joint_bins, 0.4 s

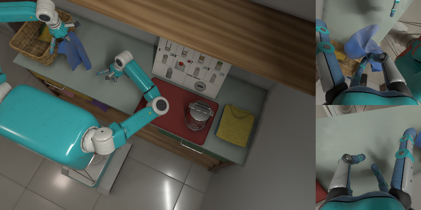R joints 63 41 -42 105 91 -93 40, 419 -93 122, -13 40 -91, 86 49 9, 23, tips 0 -19 123, 90 0 114, 0 18 123, -90 0 114. L joints 138 50 -97 92 -47 90 -40, 407 106 366, 6 1 -100, -24 -97 -3, 0, tips 0 6 122, 96 0 108, 0 -7 122, -96 0 109. Torso joints 379. Base. Camera -44 -583 1330, 31 14 -94, 40 -92 0

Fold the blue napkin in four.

120 130 136 127 138 133 137 48 128 128 128 128 128 128 128 128 128 128 128 128 132 126 123 125 133 126 162 0 128 128 128 128 128 128 128 128 128 128 128 128 128 128 128 128
